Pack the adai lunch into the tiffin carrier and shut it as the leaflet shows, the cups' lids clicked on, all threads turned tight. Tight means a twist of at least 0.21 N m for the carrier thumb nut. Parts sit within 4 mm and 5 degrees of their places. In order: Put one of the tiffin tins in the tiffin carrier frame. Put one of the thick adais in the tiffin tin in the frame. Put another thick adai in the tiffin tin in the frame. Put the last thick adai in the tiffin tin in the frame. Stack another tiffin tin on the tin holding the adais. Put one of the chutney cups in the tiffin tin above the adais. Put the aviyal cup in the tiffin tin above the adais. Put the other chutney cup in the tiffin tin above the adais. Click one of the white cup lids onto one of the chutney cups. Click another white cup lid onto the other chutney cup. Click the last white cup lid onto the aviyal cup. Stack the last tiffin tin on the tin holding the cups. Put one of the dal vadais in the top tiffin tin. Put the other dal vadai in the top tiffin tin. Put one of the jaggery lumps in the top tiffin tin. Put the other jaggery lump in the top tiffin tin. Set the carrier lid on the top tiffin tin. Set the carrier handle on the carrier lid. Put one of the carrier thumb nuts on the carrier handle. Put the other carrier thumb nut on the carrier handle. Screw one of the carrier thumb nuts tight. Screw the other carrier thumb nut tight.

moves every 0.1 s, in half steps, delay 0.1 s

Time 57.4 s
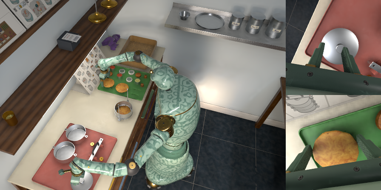C549 R434874617497600501536500593102e506805626 L411857392476597500502500600040e496814394

R528458428504492511500e523460522
R531466424504492511500
R527474432502492510500
R522478445502494507500
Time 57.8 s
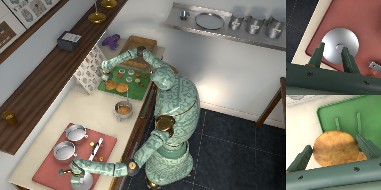C549 R439867602488599504531500595102e510798630 L411858392476597500502500600040e496814394

R514488467
R506494487
hold
hold
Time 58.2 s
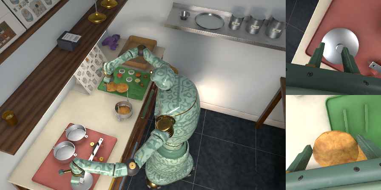C549 R441865598487599505530499596102e510796630 L411858392476597500502500600040e496814394

B500500499
B500504491
B501510475
B502517458
B502522445
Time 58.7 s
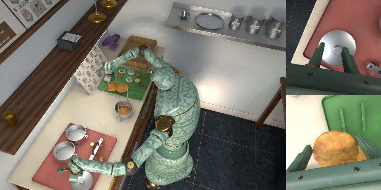C549 R445865602487599505534499594102e517796630 L404857398476597501507500600040e487814396

B502526436
B503527433
B503526436
B502523445
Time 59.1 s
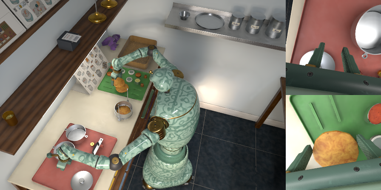C549 R459865613488599507549500587102e533797630 L386857418477597505523500597040e469814402

B501518458
B501510475
hold
hold
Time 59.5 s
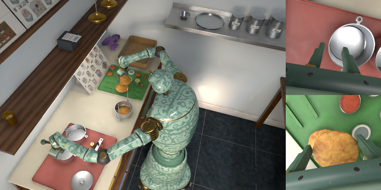C549 R471865620489599509559500580102e547797627 L374858436478597508535500594040e455814409

hold
hold
hold
hold
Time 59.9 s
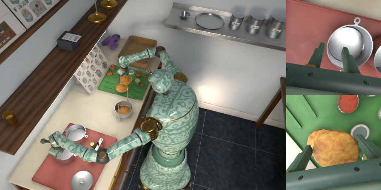C549 R471865620489599509560500580102e547796627 L374857436477597508535500594040e455814410

R491488467
R479478431
R471470409
R471470403
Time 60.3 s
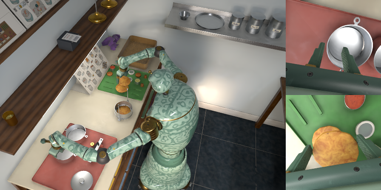C549 R469863613489599509560500580102e543795625 L374857436477597508535500594040e455814410

R470470401
R468468401
R466468402503496505500
R466468402507492511500
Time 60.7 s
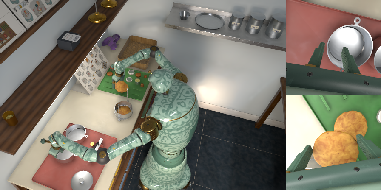C549 R462857593489599509560499580102e532789617 L374857436477597508535500594040e455814410

R468468404509488515500
R469468402509488515500
R476468400509490515500
R487468399509490515500
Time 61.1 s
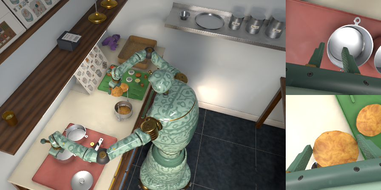C549 R454850572479597514554499584102e523784606 L374857436477597508535500594040e455814410

R515468409507488516500
R545472420507488516500
R571484442507488516500
R585504463507490514500
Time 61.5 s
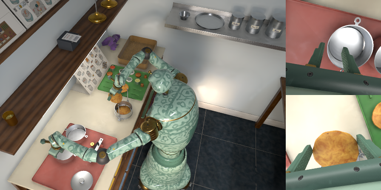C549 R456844553467593518547500588102e519776597 L374858436478597508535500594040e455814410

R571542480507490514500
R546574491507490514500
R521588494505490512500
R505576497504492511500
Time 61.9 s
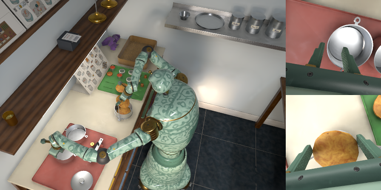C549 R470852547455587520540500591102e519774596 L374857436477597508535500594040e455814410

R501544498502494507500
R503514500
hold
R502498501
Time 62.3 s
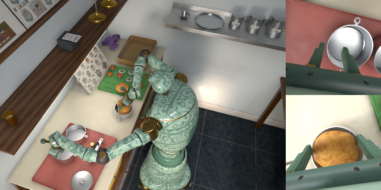C549 R470863546450584520536500593102e516781596 L374857436477597508535500594040e455814410

hold
hold
R500500500
hold
R502500501
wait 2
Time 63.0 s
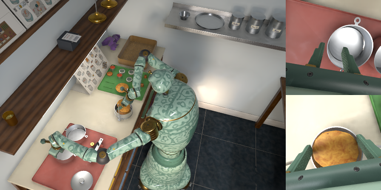C549 R470863547450584520536500593102e516781596 L374857436477597508535500594040e455814410

hold
R501514496500502503500
R502528494
R501532496
R501526498
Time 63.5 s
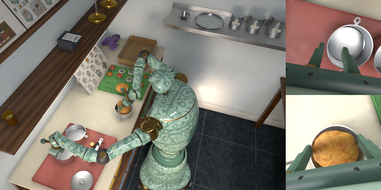C549 R471867546449584520537500593102e514785595 L374858436477597508535500594040e455814410

R503516500
hold
hold
hold
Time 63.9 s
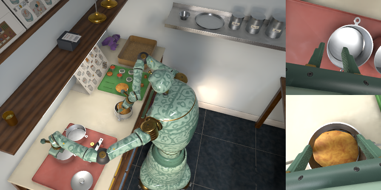C549 R471870546449584520537500593102e513786595 L374857436477597508535500594040e455814410

R500498500500500500510
hold
hold
hold
R500498500500500500490
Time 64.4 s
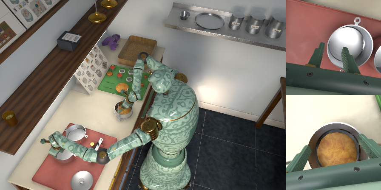C549 R471870546449584520537500593110e513786595 L374857436477597508535500594040e455814410

hold
hold
hold
R506488499498500496500
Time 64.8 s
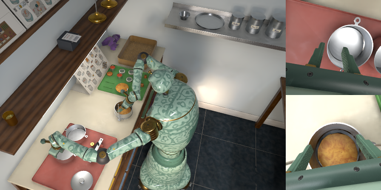C549 R470870546449584520537500593100e513786595 L374858436477597508535500594040e455814410

R510470498496500489500
R515458494492500481490
R526458490490500474500
R534464487489500470500
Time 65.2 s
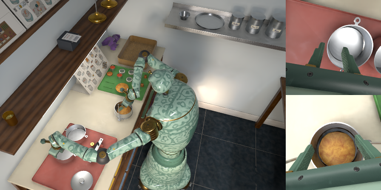C549 R472865546456588518537500593090e516782596 L374857436477597508535500594040e455814410

R541470485487500469500
R545474483487500469500
R546474481489500470500
R535480485492500475500
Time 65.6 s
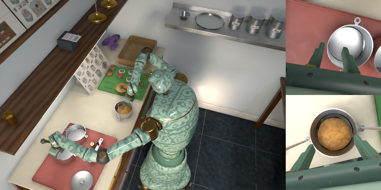C549 R481857542478597508537500593090e520776599 L374858436477597508535500594040e455814410

R519490492496500486500
hold
hold
R485520506498500493460
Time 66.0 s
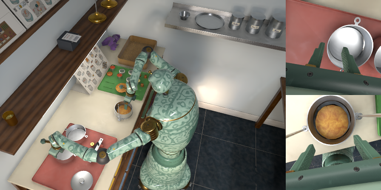C549 R485855540487599505537500593090e520776599 L374858436477597508535500594040e455814410

R470542511493500486460
R462560515491500482462
R463570516493500484500
R477574509
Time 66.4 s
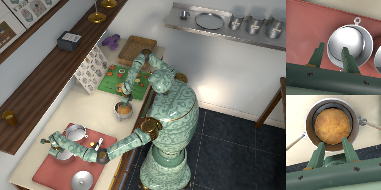C549 R478865543497600501537500593040e516788600 L374858436477597508535500594040e455814410

R492570504500500497500
R500550500
R500530500
R497512500
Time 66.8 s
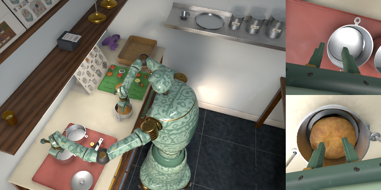C549 R476878544501600500537500593040e514796599 L374858436477597508535500594040e455814410

R494502501
R496494502
R499486502
R500460500
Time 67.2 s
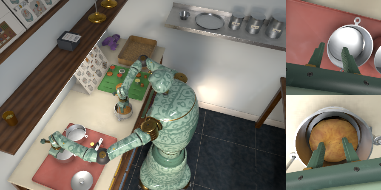C549 R475879544500600500537500593040e513796599 L374858436477597508535500594040e455814410

R505436497
R526418490
R545418486
R550430484
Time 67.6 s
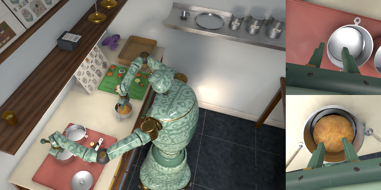C549 R479864543499600500537500593040e517784600 L374858436478597508535500594040e455814410

R544450484
R527474489
R511490496
hold
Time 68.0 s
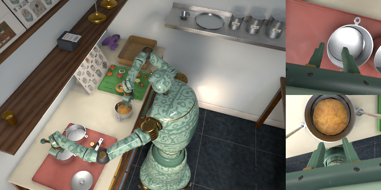C549 R486856540499600500537500593040e520778600 L374857436477597508535500594040e455814410

hold
R515486523500500500540
R532476549500500500540
R546486574500500500540
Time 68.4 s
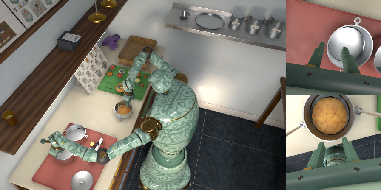C549 R487855542500600500537500593045e521778601 L374858436478597508535500594040e455814410

R554508588500500500534
R558520594
R558522594e587532571
R551522596e592540568
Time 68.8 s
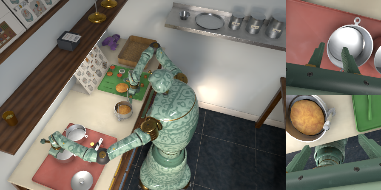C549 R497855559499600499537501593110e537779616 L374858436478597508535500594040e455814410

R538524601e592540555
R513528604
R484528601
R454528591
